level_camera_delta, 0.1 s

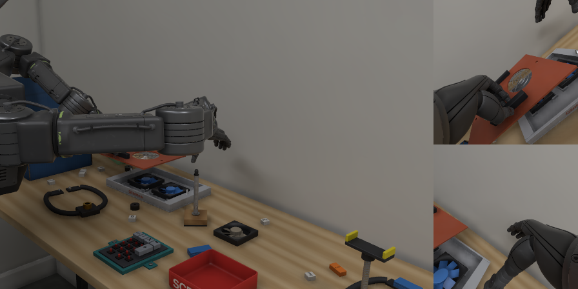R -16 489 1413, -15 95 28, 59 -14 79, 81, tips 13 -16 101, 18 95 101, 4 96 102, -11 95 99, -24 93 82. L -273 517 1486, 13 98 15, -66 20 -72, 6, tips 12 -29 104, 17 -48 105, 3 -48 106, -11 -48 102, -23 -44 92. Base. Camera 629, 1 31 95, 100 -3 0

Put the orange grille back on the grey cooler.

R500501500500500500500t500500500i500500500m500500501r500500500l500500500 L546513460501501499494t501465480i499525486m501513493r501505498l500500500 B500500500
